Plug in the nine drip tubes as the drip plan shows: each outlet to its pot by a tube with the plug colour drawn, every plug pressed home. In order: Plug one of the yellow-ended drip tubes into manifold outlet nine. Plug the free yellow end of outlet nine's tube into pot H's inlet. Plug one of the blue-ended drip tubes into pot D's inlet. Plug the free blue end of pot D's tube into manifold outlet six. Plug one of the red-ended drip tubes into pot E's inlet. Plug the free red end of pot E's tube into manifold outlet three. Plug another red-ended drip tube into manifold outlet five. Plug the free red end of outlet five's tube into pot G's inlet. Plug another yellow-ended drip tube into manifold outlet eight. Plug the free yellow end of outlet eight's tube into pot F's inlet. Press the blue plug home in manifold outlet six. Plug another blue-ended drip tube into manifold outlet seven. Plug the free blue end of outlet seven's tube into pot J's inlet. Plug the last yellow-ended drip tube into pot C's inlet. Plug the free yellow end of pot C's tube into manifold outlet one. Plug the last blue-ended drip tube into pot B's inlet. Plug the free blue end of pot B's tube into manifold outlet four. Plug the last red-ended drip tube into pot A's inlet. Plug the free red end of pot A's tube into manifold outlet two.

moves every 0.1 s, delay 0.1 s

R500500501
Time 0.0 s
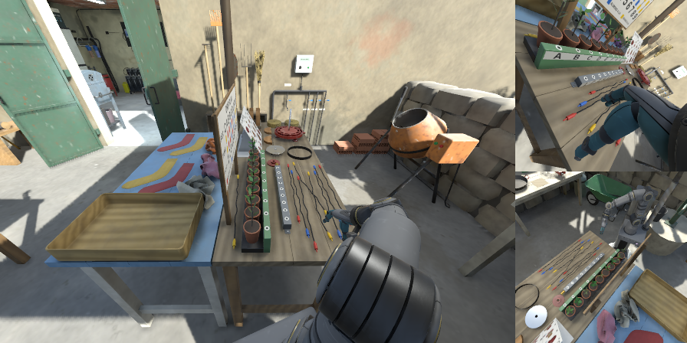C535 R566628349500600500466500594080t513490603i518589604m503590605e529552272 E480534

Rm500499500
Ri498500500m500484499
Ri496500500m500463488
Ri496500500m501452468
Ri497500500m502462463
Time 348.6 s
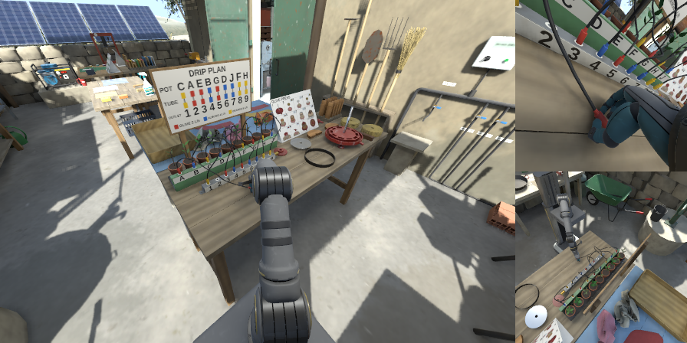C540 R492663415491600498488500599003t515527591i515550592m505536562e508572326 E461539

Rt501508495i502493495m500500498
Rt502514491i503488491m500500497
Rt502514492i503487492
R500497500501501500500t502515493i503486493m500500497
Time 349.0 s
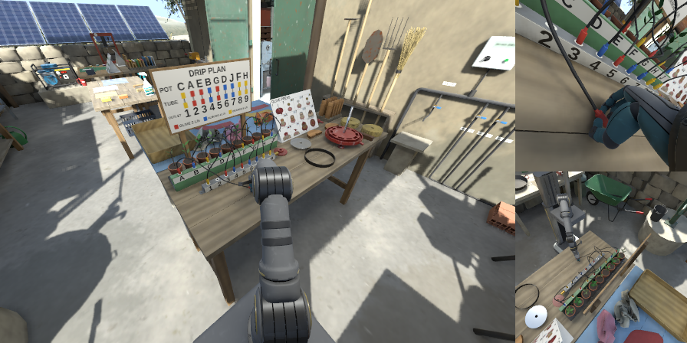C540 R492663415491600498488500599001t515529589i516548590m506536560e508572326 E461539

R500492500502502501500t502514494i503486493m500500497
R499482499504505503500
R498471499507508506500m500500497
R492463498510512509500
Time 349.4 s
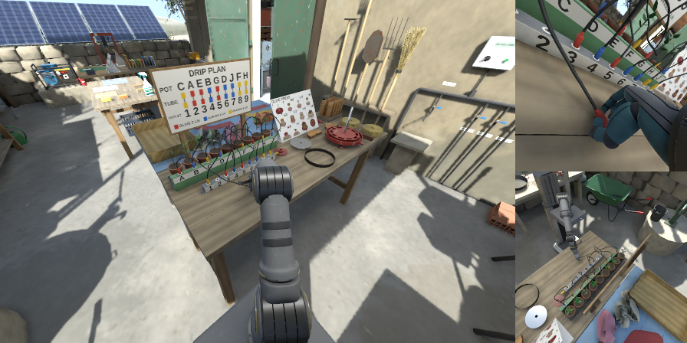C540 R492660415489599501491498600000t515529589i515548591m506536557e508570325 E461539

R484462496512515513500
R475464495513517518500i503486491m500501498
R468468493514518522500
R464472493514518524500
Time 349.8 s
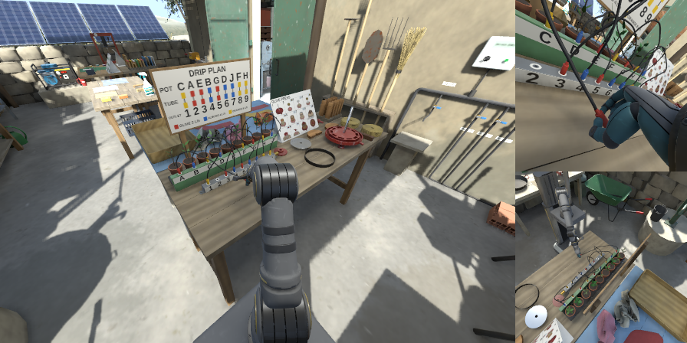C540 R486648414476596517508485599001t515529589i515548591m506537554e509564319 E461539

R462474493514517526500
R460477493513516527500
R459481493512514529500
R458485493511512530500
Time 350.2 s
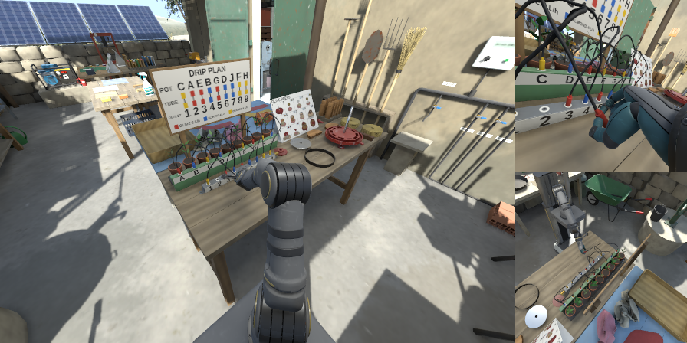C540 R474640413456582536531476592001t515529589i516548591m506537553e514561315 E461539

R458489494510511532500
R458493495509510532500
R460496498508509533500
R463502505508509531500
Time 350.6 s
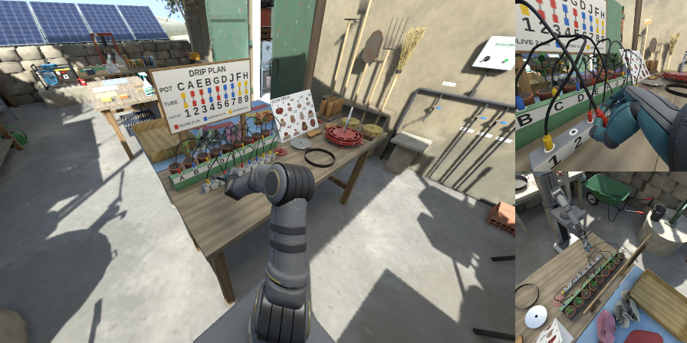C540 R460636412438560550550480585001t515529589i516548591m506537553e516564319 E461539

R469510515507509529500
R475518526506509526500
R480524534504510523500
R486524534504509519500
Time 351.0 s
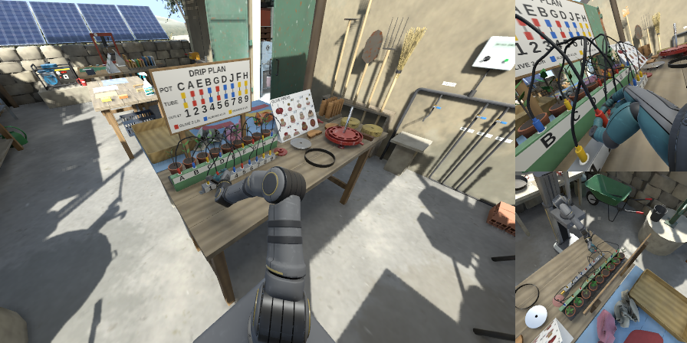C540 R450638417428535561562492578001t515529589i516548591m506537553e516575328 E461539

R490521528503508514500
R495515519502505509500
R497509510
hold
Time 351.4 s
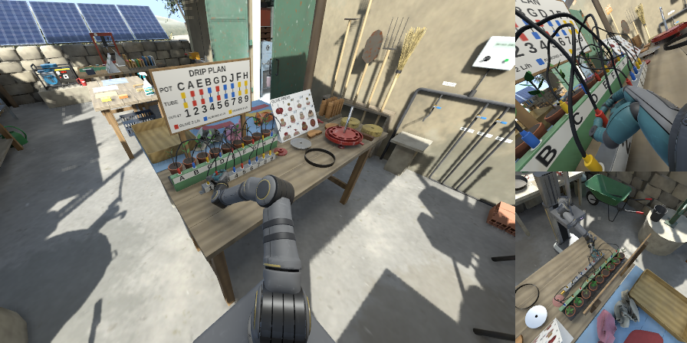C539 R447647427429522567568500573001t515529589i516548591m506537553e512592337 E461539

hold
hold
hold
R500500501500500499500
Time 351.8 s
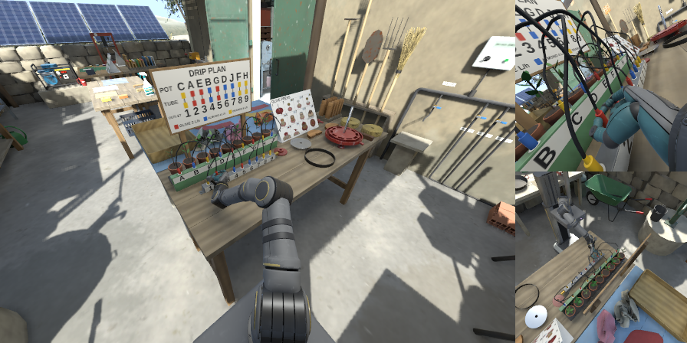C540 R447645426429521567569500572001t515529589i516548591m506537553e511590336 E461539

R500502501499500498500
R499504501498500497500
R499505500
R500506500
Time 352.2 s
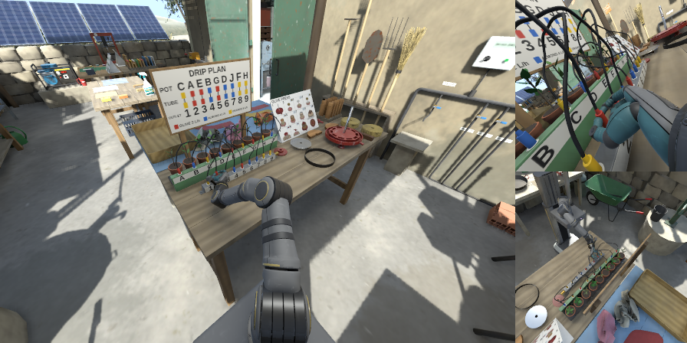C540 R447646426430523567569500572001t515529589i516548591m506537553e511590336 E461539

R500507500499500499500
R500507500t502513494i503485490m500501499
R500507500
R500507500
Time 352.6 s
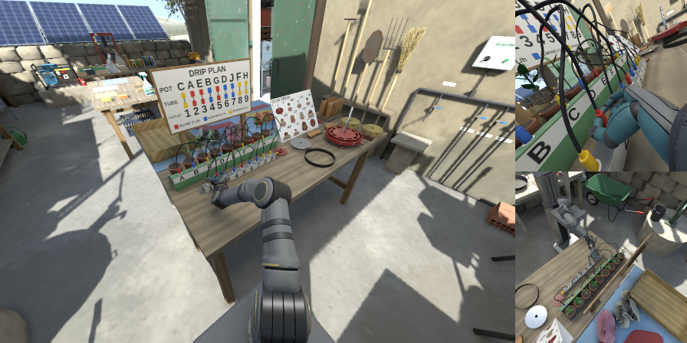C540 R447648426430525567569500572001t515529589i516548591m506538553e510591337 E461539

R500507500
R500506500
hold
hold
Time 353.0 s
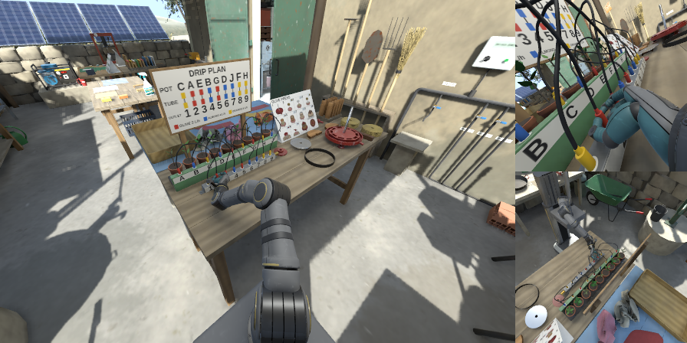C540 R447649426430525567569500572001t516529589i516547591m506538553e510592337 E461539

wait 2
R500502500
R500504500
R500506500
R499508500
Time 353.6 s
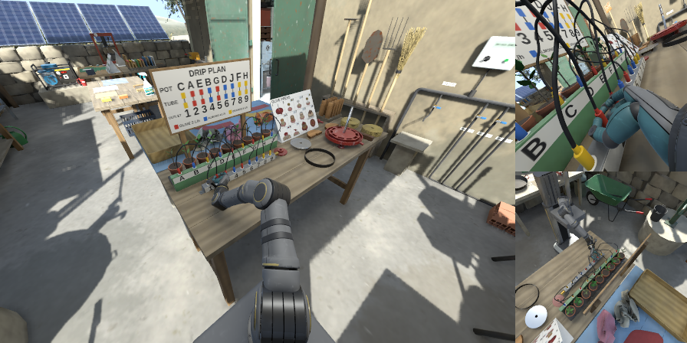C540 R447650426430525567569499572001t516529589i516547591m506538553e510593337 E461539

R499510499
R499511499
R499512499
R499511500
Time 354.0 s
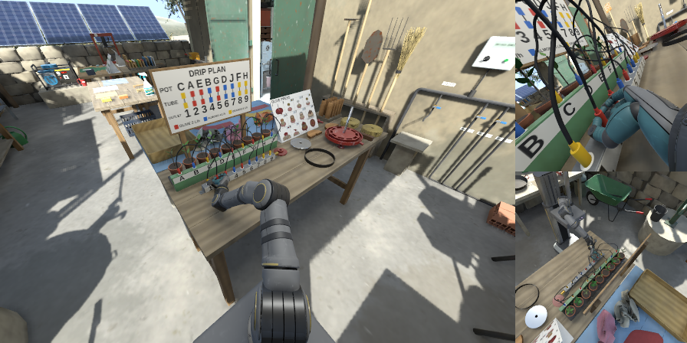C540 R447652426430525567569499572001t517529589i516547591m506538553e509594338 E461539

R499510500
hold
hold
Rt499514493i502486491
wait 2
R499507500t499507497i500492496
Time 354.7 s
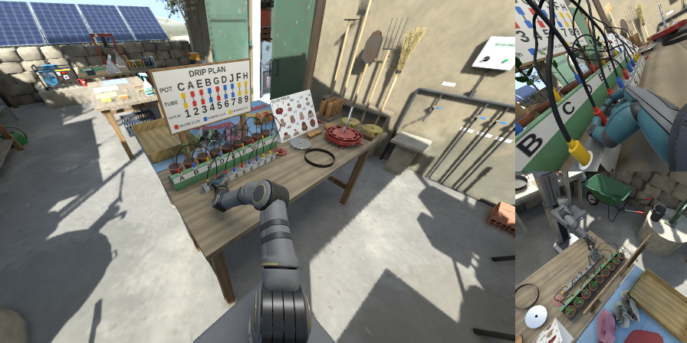C539 R446660428430525567568499573001t518529589i517547591m506538553e509602340 E461539

R499506500t500500501i500499500
R499505500t500499500i500501500
R500503499t500498500
R502501497t499498500i500502499
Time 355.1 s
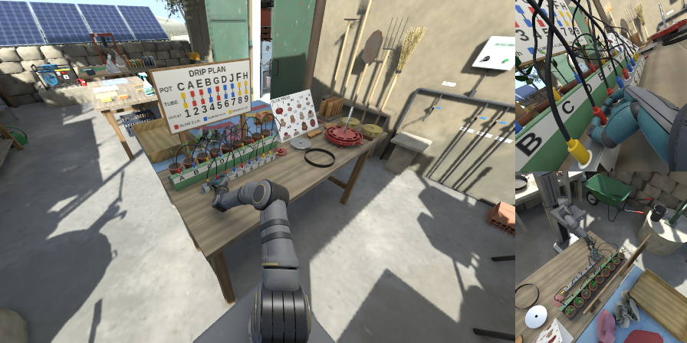C540 R447652427430525567569499572004t518527589i516549591m505538552e509595338 E461539

R505499493t500497500i500502499
R509493484t498495501i499507500m500498503
R513485474499501499500t497496501i498507500m500499504e517476492
R514474463498501498500t497499501m500499507
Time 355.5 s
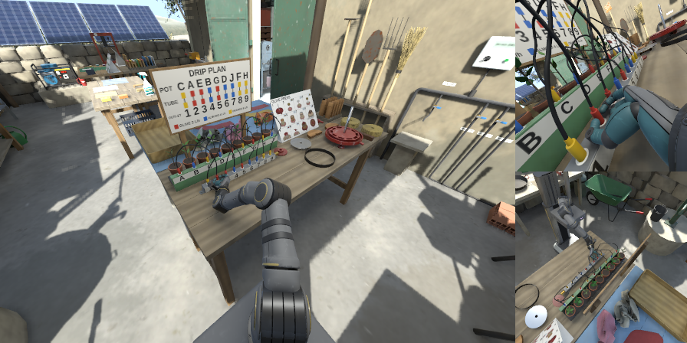C539 R448655425430526566569499573010t517523590i516554591m505537554e511596339 E461539

R515465456496500496500i499502500
R519463450494500494500t499501500m500500505
R526465447491500491500i500499500m500500503
R533469445488500488500
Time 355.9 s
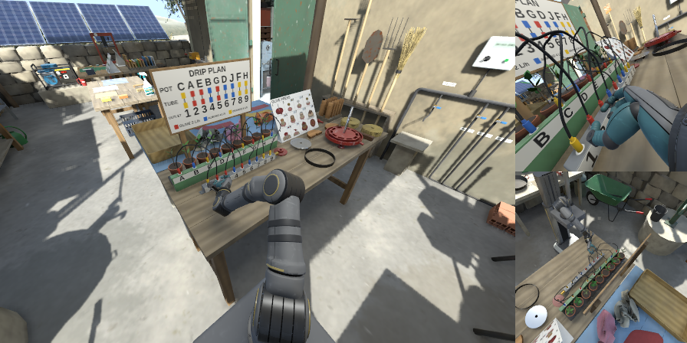C540 R453642410431531566569500572011t515523590i514557591m505537560e516580331 E461539

R538473445486500486500m500500501
R541476446486500485500m500500501
R540480449486500486500
R534485457488500488500
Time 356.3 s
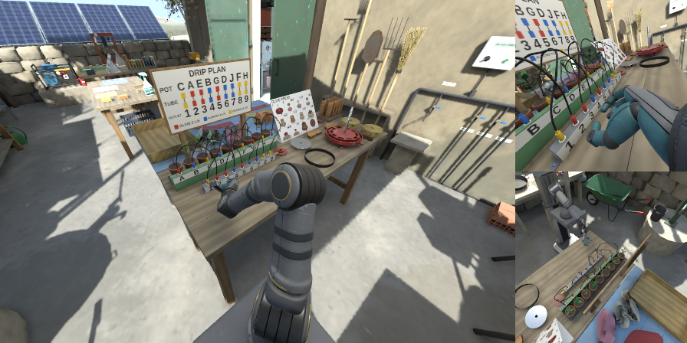C540 R465634393437549560569500572011t515523590i514557591m505537562e519560313 E461539

R525489468491500491500
R515494481
R508497491497501497500
hold
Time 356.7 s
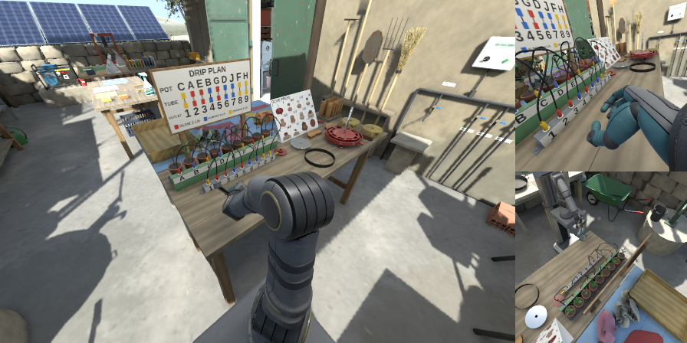C539 R472638385441559555568500573011t515523590i514557591m505537562e514557295 E461539

hold
hold
hold
hold
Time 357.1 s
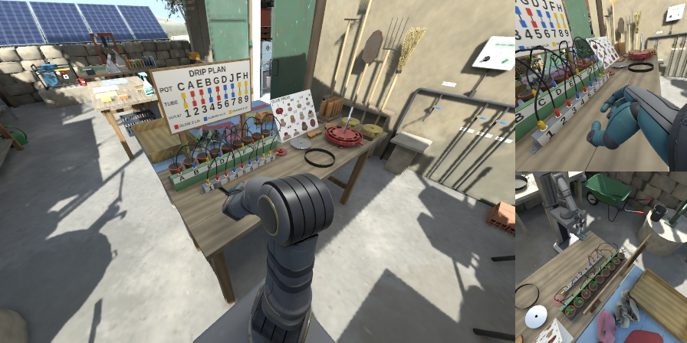C540 R473630383442560555570500572011t515523590i514557591m505537562e513549291 E461539

hold
hold
hold
hold
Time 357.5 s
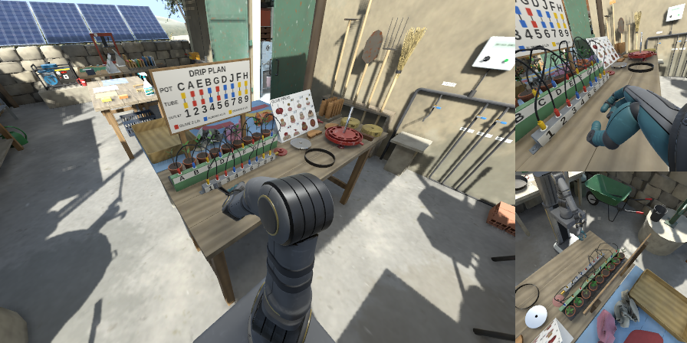C540 R473630383443560555570500572011t515523590i514557591m505537562e513549291 E461539

hold
hold
hold
hold
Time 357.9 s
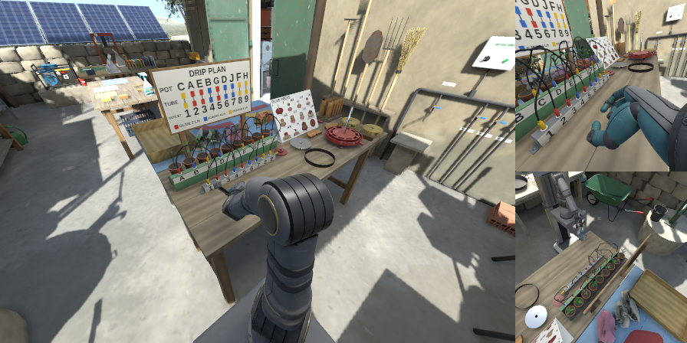C540 R473630383443560555570500572011t515523590i514557591m505537562e513549291 E461539

done
